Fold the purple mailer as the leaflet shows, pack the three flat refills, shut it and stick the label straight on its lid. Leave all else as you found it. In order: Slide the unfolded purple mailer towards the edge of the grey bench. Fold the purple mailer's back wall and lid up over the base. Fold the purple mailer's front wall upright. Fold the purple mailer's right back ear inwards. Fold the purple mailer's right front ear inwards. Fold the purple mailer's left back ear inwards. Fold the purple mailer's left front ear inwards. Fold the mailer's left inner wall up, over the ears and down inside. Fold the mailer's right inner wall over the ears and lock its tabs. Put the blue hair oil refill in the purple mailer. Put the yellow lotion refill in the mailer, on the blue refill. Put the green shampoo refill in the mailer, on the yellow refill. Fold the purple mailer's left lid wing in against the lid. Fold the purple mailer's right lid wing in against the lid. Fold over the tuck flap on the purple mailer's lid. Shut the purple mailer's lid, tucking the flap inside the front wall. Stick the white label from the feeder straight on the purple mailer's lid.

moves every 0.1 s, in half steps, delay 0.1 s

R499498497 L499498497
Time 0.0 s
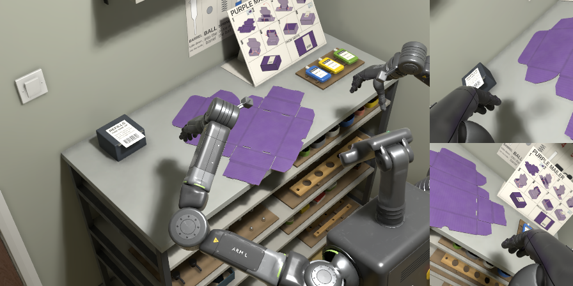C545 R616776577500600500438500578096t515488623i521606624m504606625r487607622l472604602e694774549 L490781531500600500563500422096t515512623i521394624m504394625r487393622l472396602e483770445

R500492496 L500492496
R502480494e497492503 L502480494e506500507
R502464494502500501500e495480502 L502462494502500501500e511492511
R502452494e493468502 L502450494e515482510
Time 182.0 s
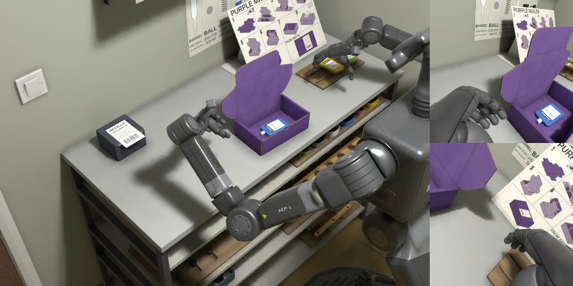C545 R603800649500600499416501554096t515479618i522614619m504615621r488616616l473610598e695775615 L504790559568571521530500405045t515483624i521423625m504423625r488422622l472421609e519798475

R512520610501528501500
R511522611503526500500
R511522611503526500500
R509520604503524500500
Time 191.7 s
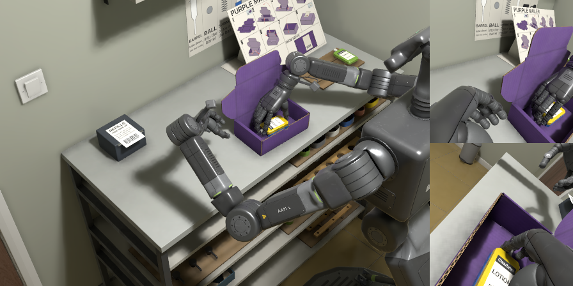C545 R546817594500600500422500438096t515491624i521599626m504612623r488603622l472602603e638789609 L503790559568570521530500405045t515483624i521423625m504423625r488422622l472421609e519798475

Rm500501500l500499501
R503500500i500503499m500499501l500497502
Rt500496498i500508497m500501500r500504498l500501499
Rt500493497i500510496m500499500r500504498l500504498
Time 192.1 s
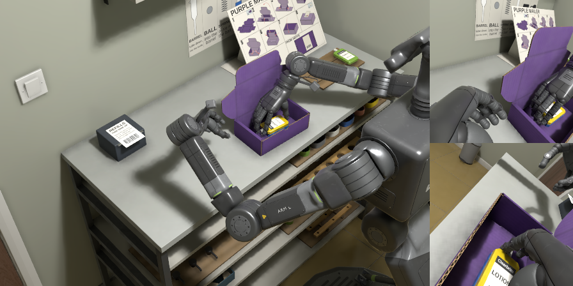C545 R546817594500600500422500438096t515490624i521599626m504612623r488606621l472602604e638789609 L503790559568570521530500405045t515483624i521423625m504423625r488422622l472421609e519798475

R503498500t500495498i501512495m500497501r500504499l500505497
Ri501508496
Rt500497498i501510495m500501499r500503498l500504497
hold
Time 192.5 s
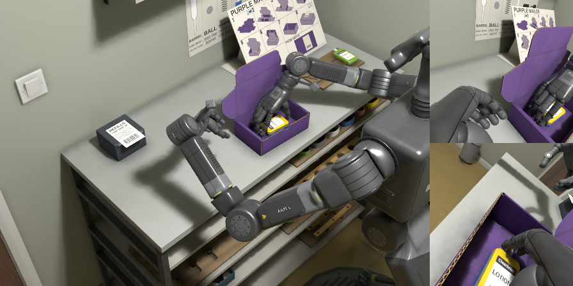C545 R546817594500600500422500438096t515485622i521606624m504610623r488610620l473604602e638789609 L503790559568570521530500405045t515483624i521423625m504423625r488422622l472421609e519798475

Rm500502499l499505497
Rl499502498
R506474497t500499500i500503498m500501500r500502500l499503498
R511432494i500503498
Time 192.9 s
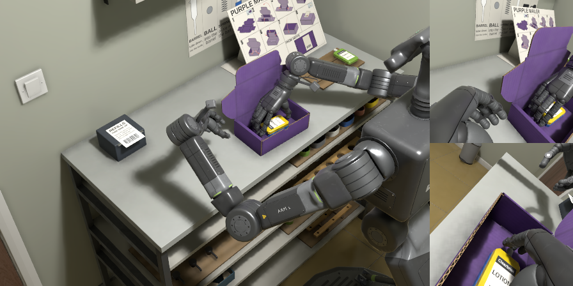C545 R547816594500600500422500438096t515482620i521609623m504613622r488613618l472609599e638788610 L503790559568570521530500405045t515483624i521423625m504423625r488422622l472421609e519798475

R525408499500504500500t500498499i500506496m500501499r500502499
R546412510500514500500i500507496m500501499l500501499
R567438524500524500500i500508496m500501499e561480532
R582466538500532500500
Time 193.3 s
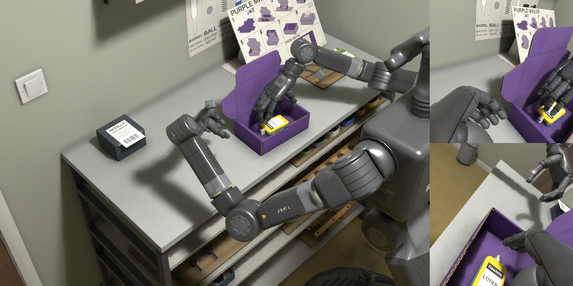C545 R552801595500600501418500443096t515480619i521611622m504614621r488615617l472611598e644783615 L503790559568570521530500405045t515483624i521423625m504423625r488422622l472421609e519798475

R592486545499538499500t500499499i500503497m500501499r500501499l500503498
R594494546499540499500i500502498
R589496548500538500500i500502498l500502498
R583498552500538500500i500503498
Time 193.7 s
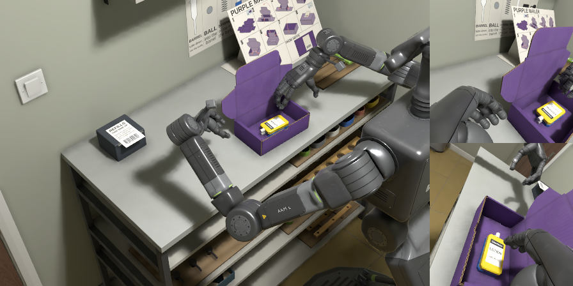C545 R573798606500600500405500469096t516480618i521612622m504615620r488615616l472612597e665783618 L503790559568570521530500405045t515483624i521423625m504423625r488422622l472421609e519798475

R576498560500538500500i500504497
R568498568499538499500i500504497l499503498
R561498576499538499500i500504497
R557500583500540500500i500504497
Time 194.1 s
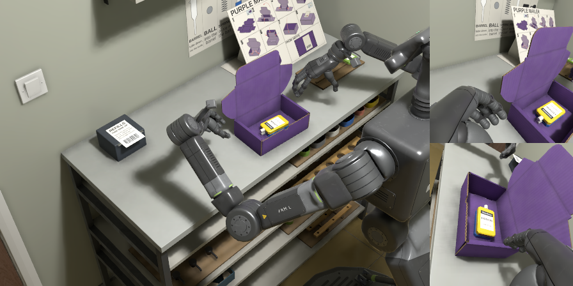C545 R587798619500600500400500496096t515480618i521612622m504615620r488616616l472612597e682780617 L503790559568570521530500405045t515483624i521423625m504423625r488422622l472421609e519798475

R555500582501538499500i501504497
R555498582501538499500i501504497
R554498580500538500500
R552500582500540500500i500504497
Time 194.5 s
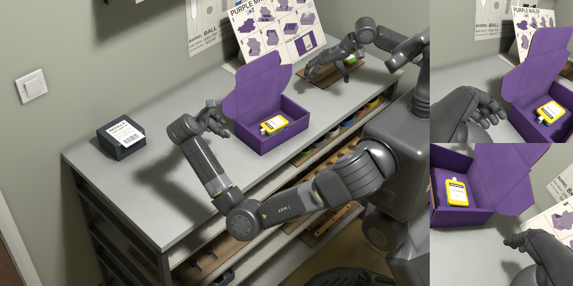C545 R598798636500600499403500523096t515480618i521612622m504615620r488616616l472613596e693776616 L503790560568570521530500405045t515483624i521423625m504423625r488422622l472421609e519798475

R554500583501540499500i500504497
R554500586501538499500i500504497
R553502590501536501500i500504497
R547508593501534501500i500504497
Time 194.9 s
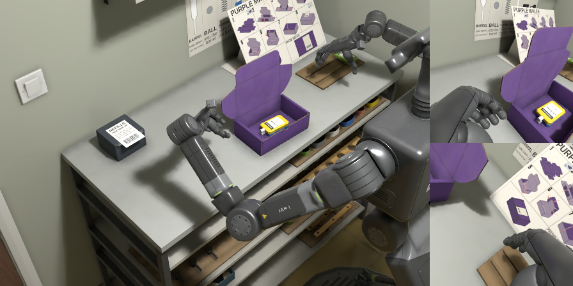C545 R607799652500600499411501546096t515480618i521612622m504615620r488616616l472613596e699773614 L504790560568571521530500405045t515483624i521423625m504423625r488422622l472421609e519798475

R542512599501532499500i500504497
R538518601501530499500i500504497
R535520601501526499500i500504497
R535520601501526501500i501504497
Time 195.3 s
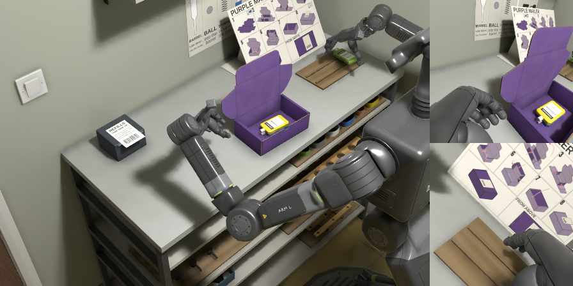C545 R617803675500600499425501566096t515480618i521612622m504615620r488616616l472613596e696773615 L504790560568571521530500405045t515483624i521423625m504423625r488422622l472421609e519798475

R532518601501526501500i501504497
R532518601503526500500i500504497
R525514578501520499500i500504497
R513506539i500504497
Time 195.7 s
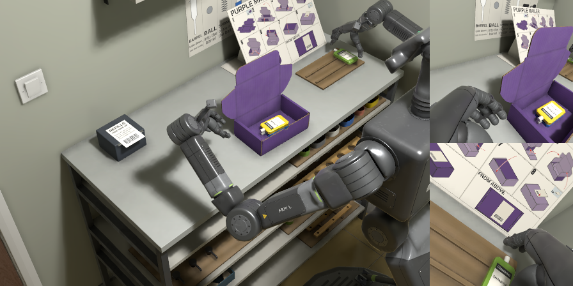C545 R623807693500600499436500577096t515480618i521612622m504615620r488616616l472613596e687774618 L504790560568571521530500405045t515483624i521423625m504423625r488422622l472421609e519798475

Ri500503497
Ri500503497
Ri500504497
R500498497i501504497
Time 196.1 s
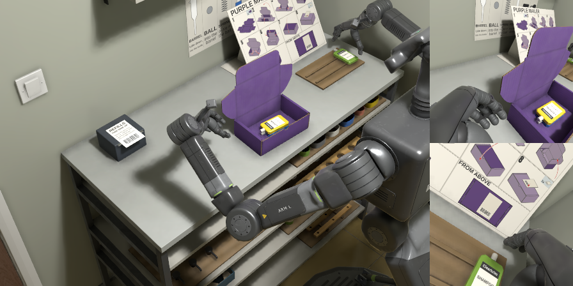C545 R623807696500600499438501579096t515480618i521612622m504615620r488616616l472613596e687774618 L504790560568571521530500405045t515483624i521423625m504423625r488422622l472421609e519798475

Ri501504497
R497498497
Ri500504497
Ri500504497
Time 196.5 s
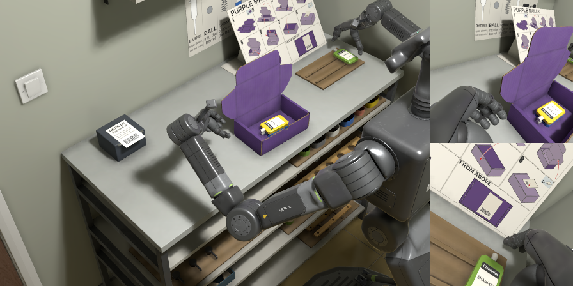C545 R623807696500600499438501579096t515480618i521612622m504615620r488616616l472613596e686774618 L504790560568571521530500405045t515483624i521423625m504423625r488422622l472421609e519798475

Ri500504497
Ri500504497
Ri500504497
R500502497i500504497
R500524497i500504497
R499548499i500504497
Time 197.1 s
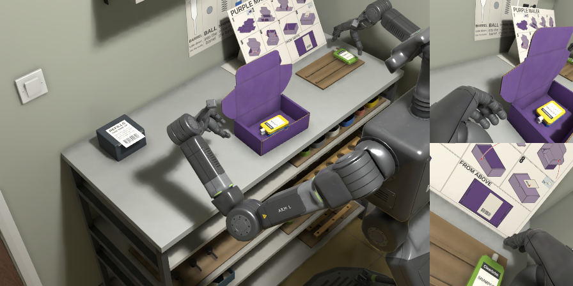C545 R623809696500600499438500579096t515480618i521612622m504615620r488616616l472613596e686775618 L504790560568571521530500405045t515483624i521423625m504423625r488422622l472421609e519798475

R499552499i500504497
R499536499i501503497
R501518499i501503497
R501504496503502500500i501504497
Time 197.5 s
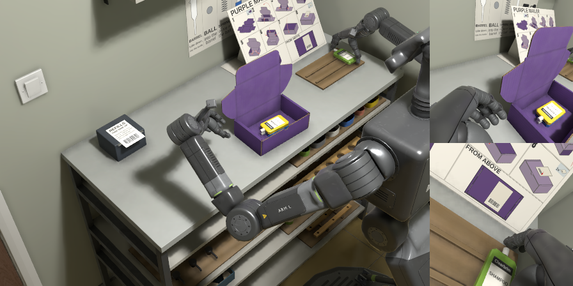C545 R623818697500600499438500579096t515480618i521612622m504615620r488616616l472613596e686778617 L504790560568571521530500405045t515483624i521423625m504423625r488422622l472421609e519798475

R501498496i500504497
Rt500502502i500501499m500498502r500498502l500497502
Ri500501499
Rt500502501i500499500m500498501
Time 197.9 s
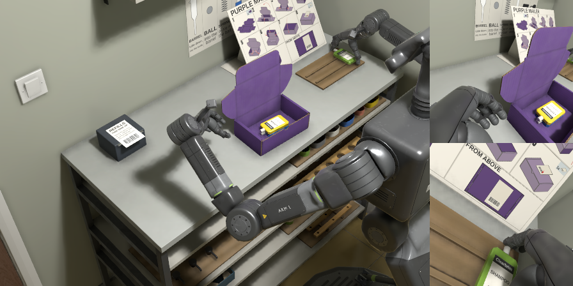C545 R623818696500600500439500579096t515481620i521609623m504613622r488614618l472610598e686778617 L504790560568571521530500405045t515483624i521423625m504423625r488422622l472421609e519798475

Rt500502501i500499500r500497502l500498502
Rt500503502i500499501m500496502r500496502l500497502
Rt500502500i500499500m500499500r500495502l500496503
Rt500508502i500497501m500497501r500497501
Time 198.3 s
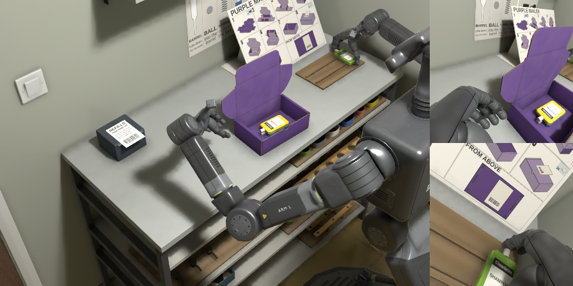C545 R623818696500600500439500579096t515484621i521606624m504611623r488609620l472607600e686778617 L504790560568571521530500405045t515483624i521423625m504423625r488422622l472421609e519798475

Rt500513503i500494502m500497501
Rt500500501i500502499m500501500
Rt500502501i500499500m500498501
Rt500508502i500495502m500495502r500496501l500498501
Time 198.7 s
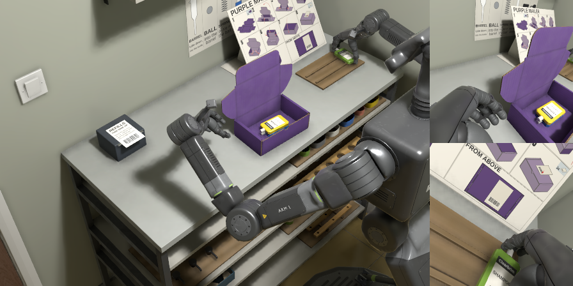C545 R623818696500600500439500579096t515489623i521604624m504610623r488609620l472606601e686778617 L504790560568571521530500405045t515483624i521423625m504423625r488422622l472421609e519798475

Rt500514503i500492503m500493502r500497501
Rt500508502m500495501r500493501l500495503
Rt499507502i500494500m500490501r500489500l500492505
Rt499504502i500499500m500493501r500493500l500495503
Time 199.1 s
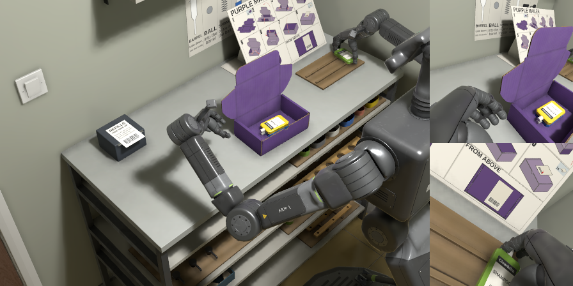C545 R623818696500600500439500579095t515491624i521596627m504607624r488598621l472599605e686778617 L504790560568571521530500405045t515483624i521423625m504423625r488422622l472421609e519798475

Rt500503501m500499501r500503500l500502499
Rt500506502i500508498m500502500r500504500l500503499
Rt500514503i500504499m500499500
Rt500519503i500498500m500495500
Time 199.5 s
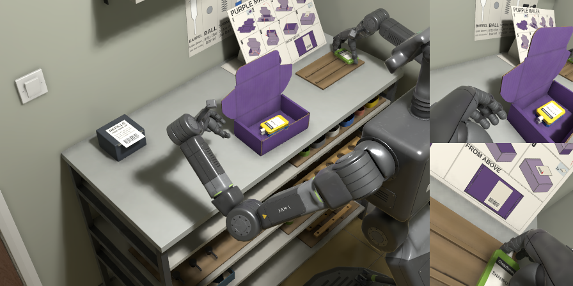C545 R623817696500600500439500579096t515492624i521600626m504610624r488601621l472601604e686778617 L504790559568571521530500405045t515483624i521423625m504423625r488422622l472421609e519798475

Rt500519503i500494501m500492501
Rt500516502m501489501
Rm501488502
hold
hold
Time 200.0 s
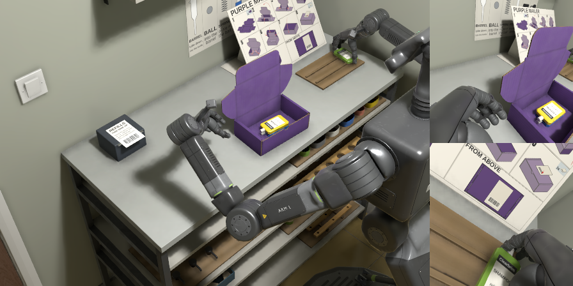C545 R623818696500600500439500579094t515495625i521598626m504610624r488601621l472601604e686778617 L504790560568571521530500405045t515483624i521423625m504423625r488422622l472421609e519798475

hold
R497456492500498500500e506480505 L482496519501490493500
R494416480500494500500 L463494542505480486500
R484412450501488501500 L455494554506474481500
R473444415500480500500 L455494554505472483500
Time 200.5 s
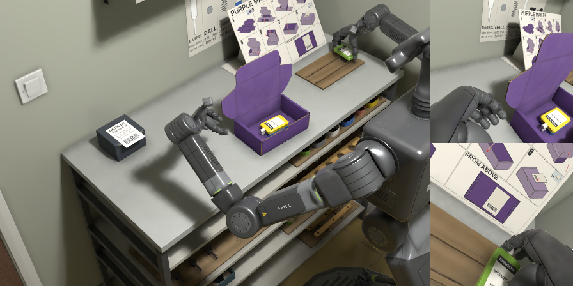C545 R622808694500600500437500577094t515495625i521598626m504610624r488601621l472601604e689774618 L499789566570566529538499408045t515483624i521423625m504423625r488422622l472421609e519797480

R468466394500474500500 L457494552505472483500
R466474389499472501500 L455492554506472481500
R466480389497474500500 L455494554506474481500
R464482392497472500500 L458494551505474483500
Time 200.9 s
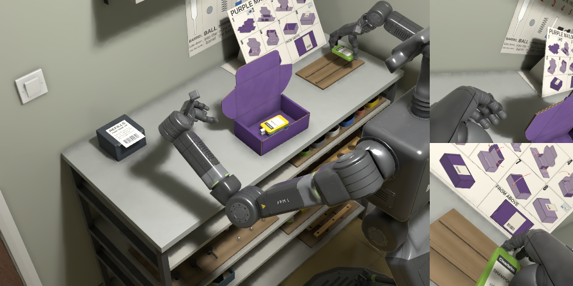C545 R615801671500600501423500564094t515495625i521598626m504610624r488601621l472601604e697773615 L489788579571554545556496417045t515483624i521423625m504423625r488422622l472421609e519795488

R458482393499470501500 L473496532
R454486394500466500500 L490498510501492496500
R450488396500462500500
R447494404497460500500
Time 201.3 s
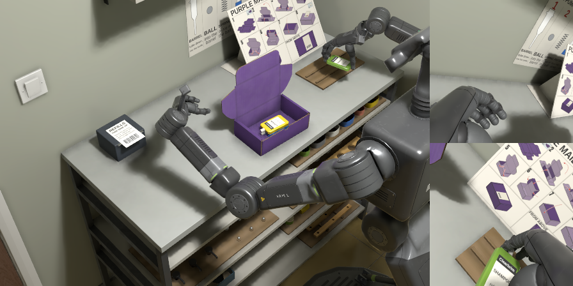C545 R606799650500600501410500544094t515495625i521598626m504610624r488601621l472601604e697774615 L486788584570549551562494422045t515483624i521423625m504423625r488422622l472421609e520794491

R447496410497460500500
R445496413499460501500 L499498499
R445496413500460500500e458514510
R446496411500460500500
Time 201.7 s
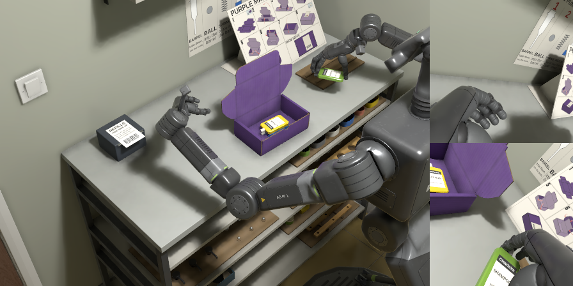C545 R596798635500600500402500521094t515495625i521598626m504610624r488601621l472601604e690777616 L485788584570550552562494422045t515483624i521423625m504423625r488422622l472421609e520794491

R446496411500460500500
R446496411499460501500
R442496416499460501500
R436496424500460500500
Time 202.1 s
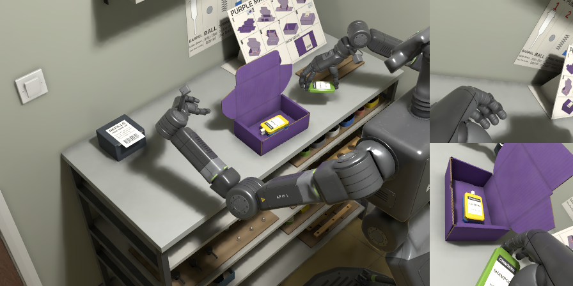C545 R583798615500600500401500489094t515495625i521598626m504610624r488601621l472601604e677781618 L485788584570550552562494422045t515483624i521423625m504423625r488422622l472421609e520794491

R428500433500462500500t500514502m500488502
R420500439500460500500
R416500446500460500500
R410500449499460501500
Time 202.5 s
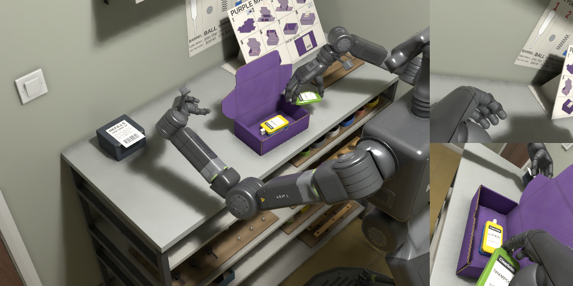C545 R569798604501600500406501465094t516495625i521598626m504610624r488601621l472601604e658783618 L485788584570550552562494422045t515483624i521423625m504423625r488422622l472421609e520794491

R409504451499462501500
R412512456500464503500
R431542471501472501500
R453570489501484501500
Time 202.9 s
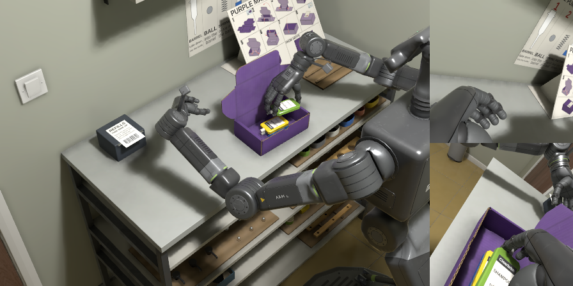C545 R551801595500600500419500441094t516495625i521598626m504610624r488601621l472601604e638783613 L485788584570549552562494422045t515483624i521423625m504423625r488422622l472421609e520794491

R476572499
R493552502t499513502
R501534501
R504524498
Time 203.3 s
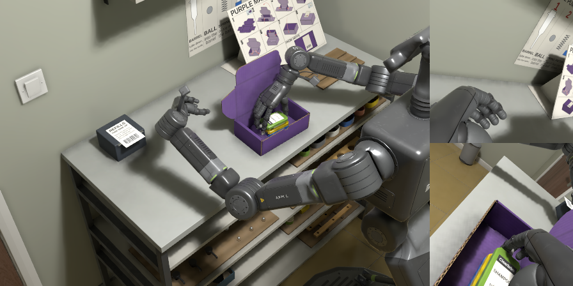C545 R546814594500600500422501438094t516495625i521598626m504610624r488601621l472601604e637787610 L485788584570549552562494422045t515483624i521423625m504423625r488422622l472421609e520794491

R503514500500500500500
hold
hold
hold
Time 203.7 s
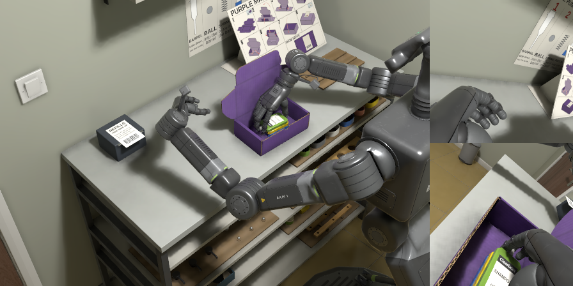C545 R546815594500600500422500438095t515494625i521597626m504609624r488601621l472601604e637787610 L485788583570549552562494422045t515483624i521423625m504423625r488422622l472421609e520794491

hold
hold
hold
L503496500
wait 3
L525498518
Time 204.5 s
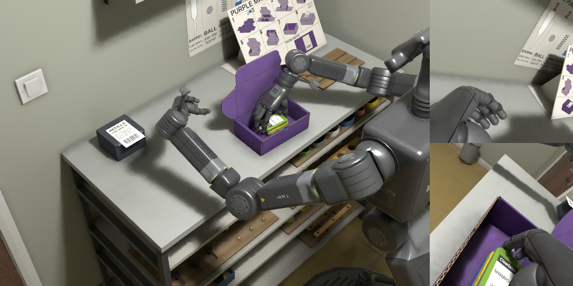C545 R546815594500600501422500438095t515494625i521597626m504610624r488601621l472601604e637787610 L485788583570549552562494422045t515483624i521423625m504423625r488422622l472421609e520794491

L545500534500500503500
L555500532
L552498518
R506510500 L551502498
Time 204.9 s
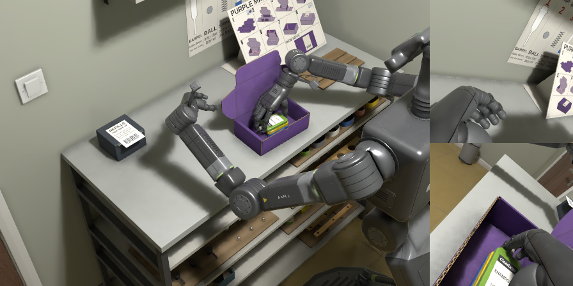C545 R546815594500600500422500438095t515494625i521597626m504610624r488601621l472601604e637787610 L494788589569550552562494422045t515483624i521423625m504423625r488422622l472421609e523797492

L553508484
L553510481
L555506488t501502500i500499500m500498500r500499500l500499500
L554502498t501503500
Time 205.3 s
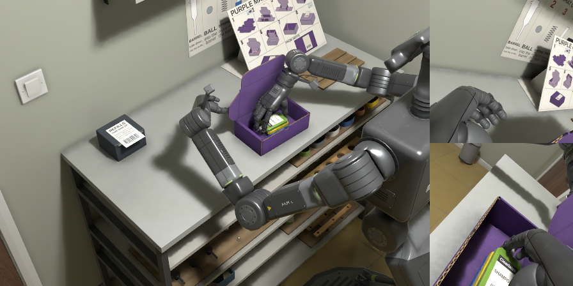C545 R546815594500600501422500438095t515494625i521597626m504609624r488601621l472601604e637787610 L504789586569550552563495422044t514481624i521423625m504423625r488422622l472421609e527804488

L553500505t501505500i500498500m500498500r500498500l500498500
L549498512t502507501i500498500
L549496521i499500500m500501500r499500500l501500500
L543490527i500501500m500501500r500501500
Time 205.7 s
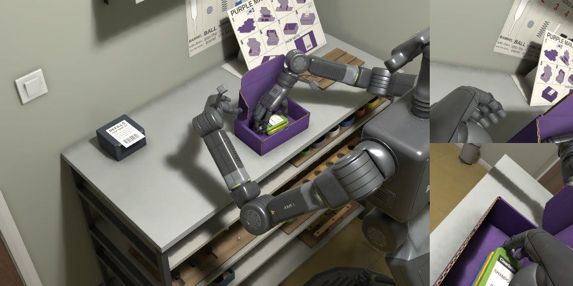C545 R546815594500600501422500438095t515494625i521597626m504609624r488601621l472601604e637787610 L513790588569550552562495422049t514485624i521421625m504421625r487421622l472419609e530807488

L541486530t502499500i500503500m500503500r500503500l500502500
L531484526t501495500i500501500m500501500l500502500
L520486519t502488499i500504500m500502500r500504500l500504500
L513488515t501492499i500502500m500500499r500504500l500504500
